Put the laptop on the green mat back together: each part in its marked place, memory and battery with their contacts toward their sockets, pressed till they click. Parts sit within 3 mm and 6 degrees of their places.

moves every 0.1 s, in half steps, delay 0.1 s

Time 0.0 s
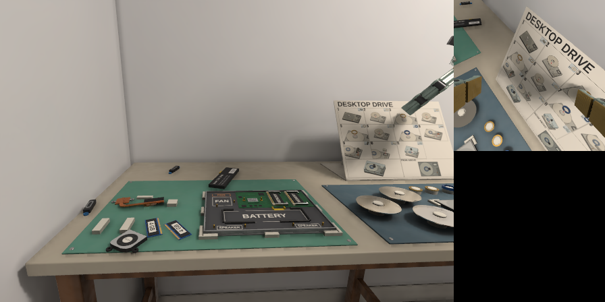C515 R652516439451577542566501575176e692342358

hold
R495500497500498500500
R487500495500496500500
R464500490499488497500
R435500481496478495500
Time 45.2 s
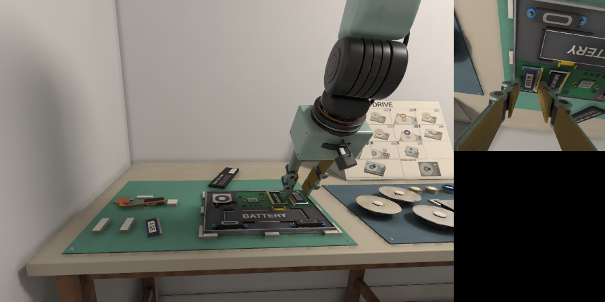C515 R551562390497582557400500495039e577378331

hold
R499498502
R498498499502500501500
R500500500
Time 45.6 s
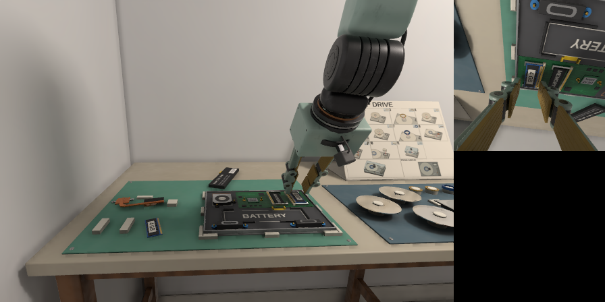C515 R551562392497582557400500495039e578378331

hold
hold
R500500500500500500461
hold
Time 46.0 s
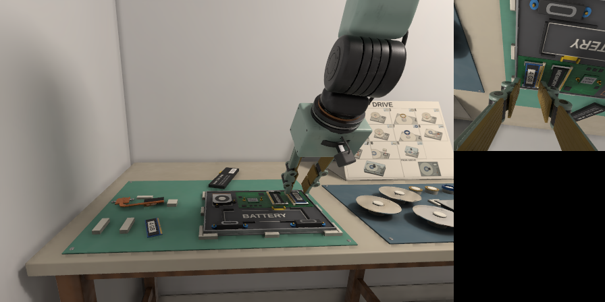C515 R552562392497582558400500495038e577378331

hold
hold
hold
hold
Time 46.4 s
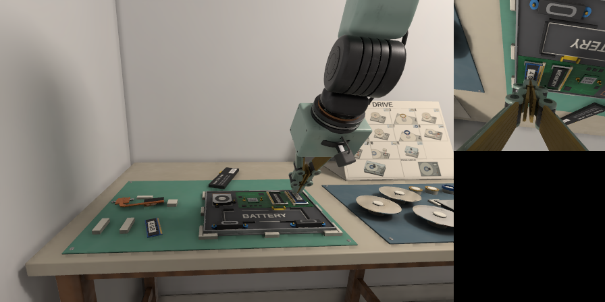C515 R552562392497582558400500495000e577378331

R500504500
R500510500
R500518500
R500522500
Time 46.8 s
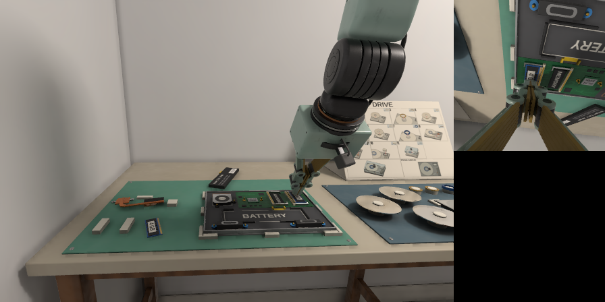C515 R552564392497582558400500495000e576380332

R500522500
R500530500
R500534500
hold
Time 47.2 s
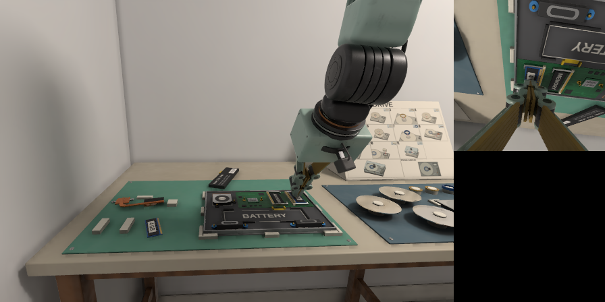C515 R552565392496581559400499495000e575381332

R500534500
hold
R500528500
R500520500
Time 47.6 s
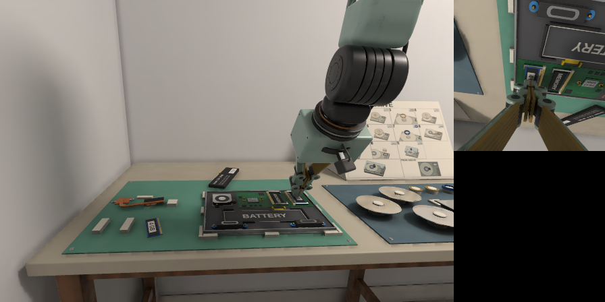C515 R552565392497581559400500495000e575381332

R500512500
R500506500
R500502500
hold
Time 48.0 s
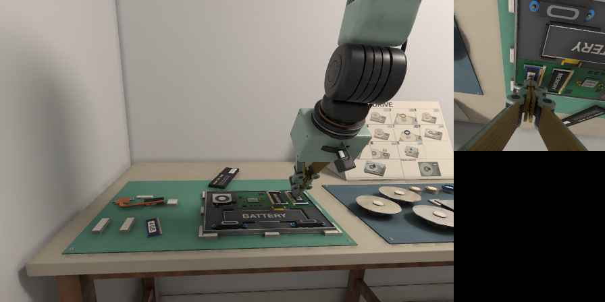C515 R552564392497582558400500495000e576380332

hold
R498494499500500500536
R496484498497500501500
R483466493494498506500
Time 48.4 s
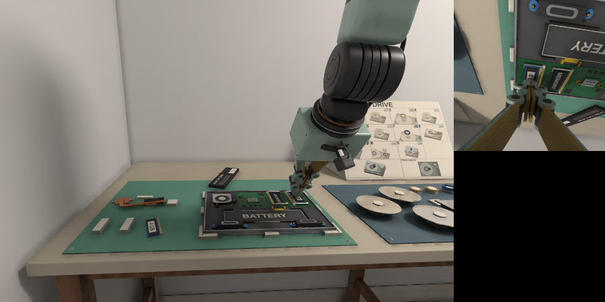C515 R551563392496582558400499495003e577379332

R465456488490496510500
R433468476481492519500
R408486469471488525500
R404496467470486523500
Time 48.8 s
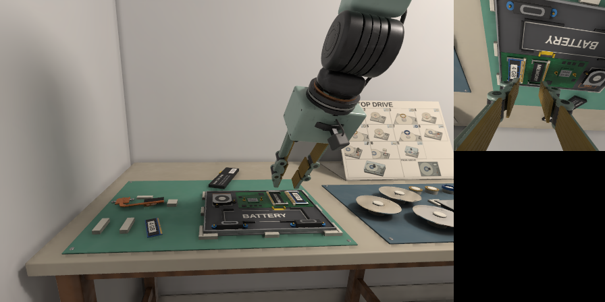C515 R538557387483587547401486491042e584371331

R410496468472486519500
R414498470473488517500
R419498473476488512500
R419496473478486507500
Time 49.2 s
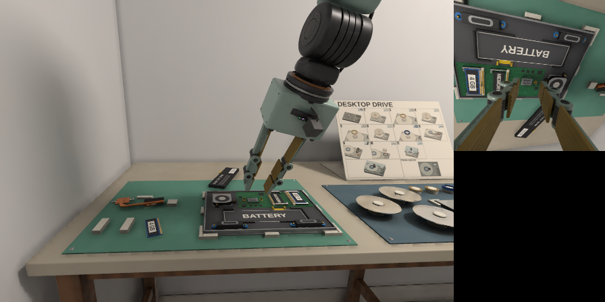C515 R521557381471591529404474487042e585371333

R418494475479486505500
R425494478483488502500
R430490483488488498500
R431488484490488497500
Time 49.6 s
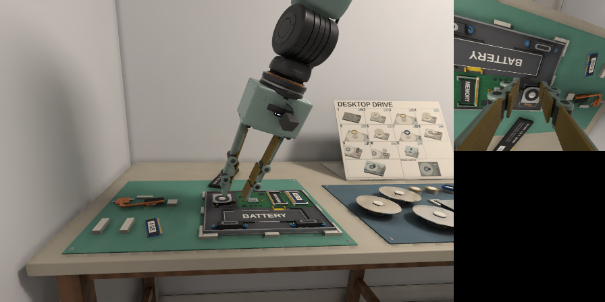C515 R507557376468593516406471482042e583374335

R432492482491490495500
R427496475495490493500
R424500473498488492500
R418502470499486488500
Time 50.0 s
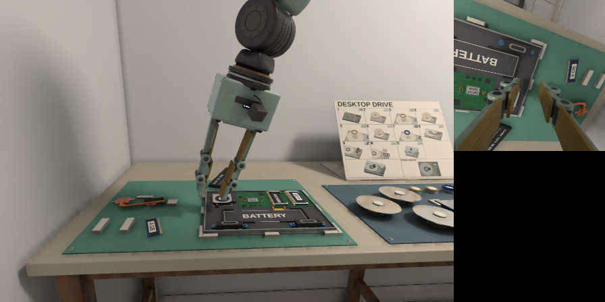C515 R492556372474596510406477475042e576379332

R410502468503486486500
R402500464511486483500
R404502467518488483500
R413504472522490484500
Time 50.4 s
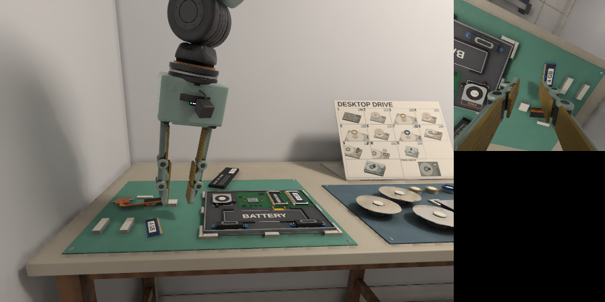C515 R472556365487598513407492465042e563391323

R438512481518494491500
R467520489513498498500
R490522497
R498518499503498504500
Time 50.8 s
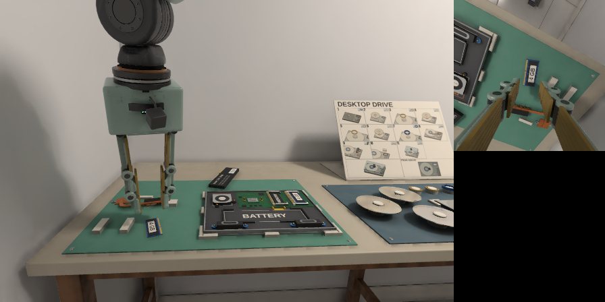C515 R463560362492597521407501462042e555400317

R500510500
hold
R502500501
hold
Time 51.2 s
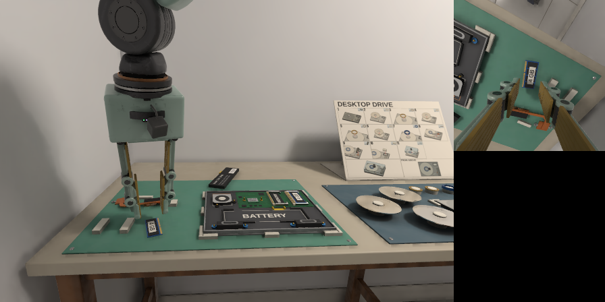C515 R463561362491597522408500461042e555400317

hold
R499510502
R499524502500502500500
R499532502
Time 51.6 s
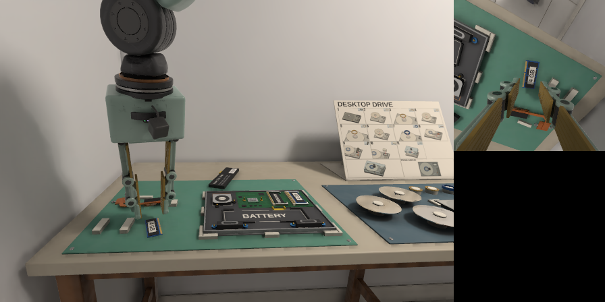C515 R463563362491597522408500462042e554401317

R502528501
R502520501
R500516500
R500510500
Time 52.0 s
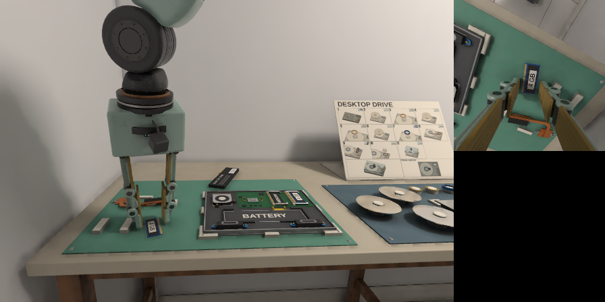C515 R463568362491597522407500462042e552404318

hold
hold
R500500500500500500482
hold
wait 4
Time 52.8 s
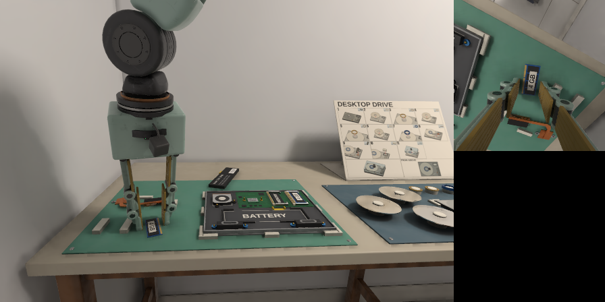C515 R464568362491597522407500462041e552404318

hold
hold
hold
R500494500500500500494
R500484500
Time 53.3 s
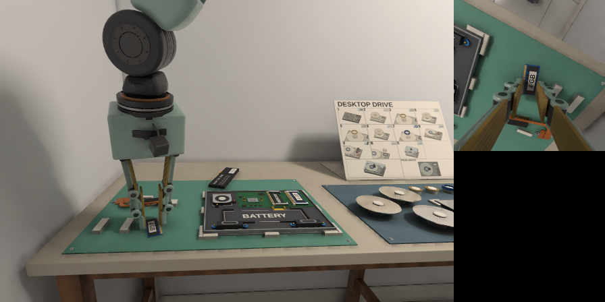C515 R464568362491597522407500462028e553404318

R506462501500494500500
R513444505500486500500
R528446511500470500500
R541464517499454497500
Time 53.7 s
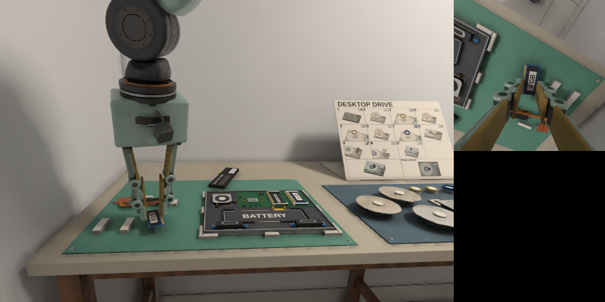C515 R465559363488597522411499455028e558395318

R549484519499448497500
R551494520498448499500
R547500518498450499500
R543500516498454499500
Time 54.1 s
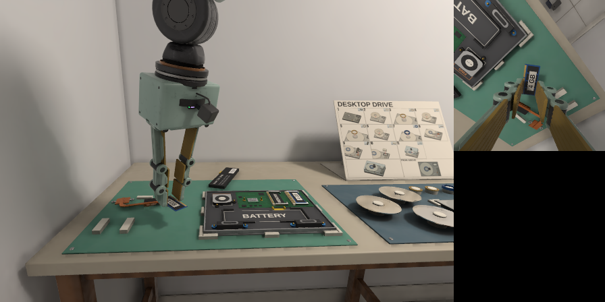C515 R476556367481597517434500425028e567386324

R540498514499456497500
R542500515499456497500
R540502514499456497500
R539500516498456499500
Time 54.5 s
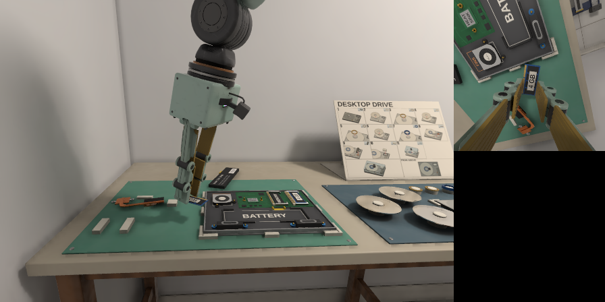C515 R485556370477597510463501407028e572383330

R540498514498458499500
R539500516498456499500
R540500514498454499500
R543502516499452497500
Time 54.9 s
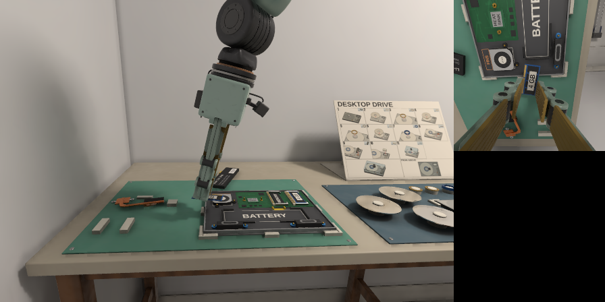C515 R493556373476597502495500400028e578381337

R545500517499450497500
R549500519498446499500
R553500519498442499500
R559500522500438500500
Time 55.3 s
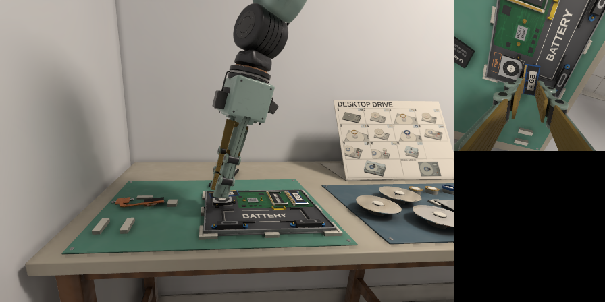C515 R503556377477597492533500405028e583380345

R564502525501434498500
R568502525499428497500
R574502528499420497500
R577500530499416497500
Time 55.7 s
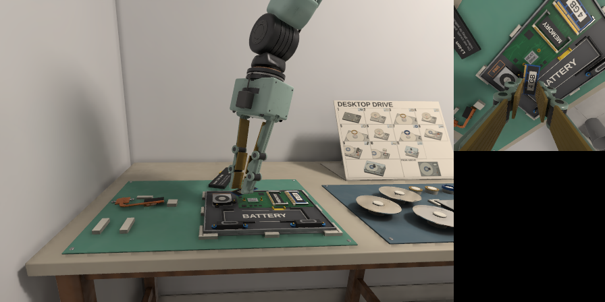C515 R517556382483597482575501434028e589380353

R581500531499412497500
R577502530502418496500
R567506524502430496500
R543514516502454496500
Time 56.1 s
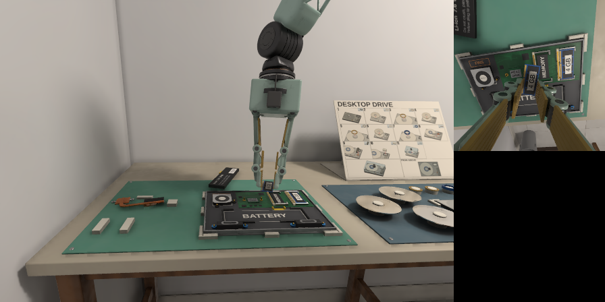C515 R534556388496597476599502489028e593382359

R520524509502476496500
R504524502
R500516500
R500508500
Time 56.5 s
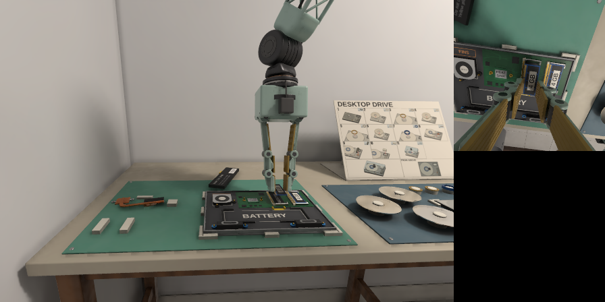C515 R538560389501597476600500505028e591385361

R500504500500500500500
hold
hold
R500502500
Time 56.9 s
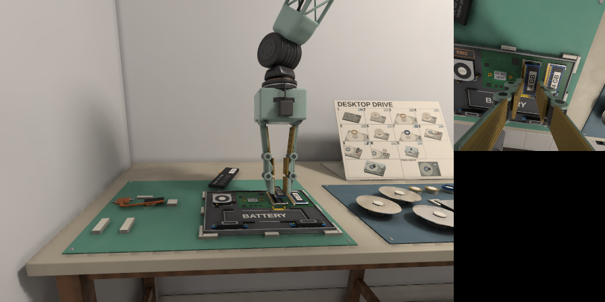C515 R538561389501597476600500505028e591385361

R501506498
R501512498
R500516500
R499514502
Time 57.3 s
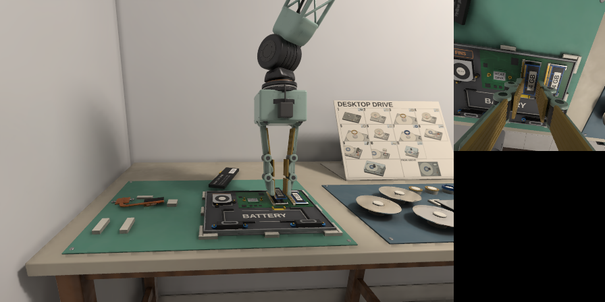C515 R538563389501597476600500505028e590387362

R500510500
R500506500
hold
hold
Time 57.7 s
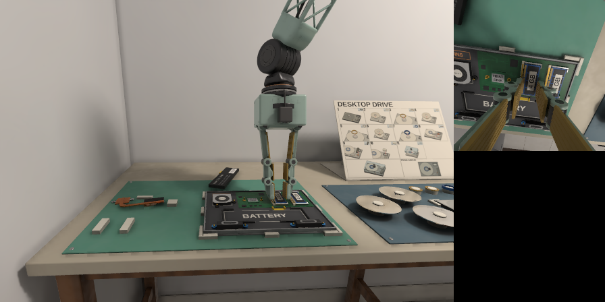C515 R538565389501597476600500505028e590388362

R500500500500500500510
hold
hold
hold
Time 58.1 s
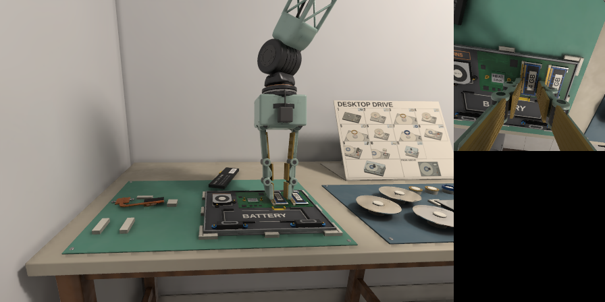C515 R538565389501597476600500505038e590388362

hold
R500496500
R500490500
R502490496
R503492495
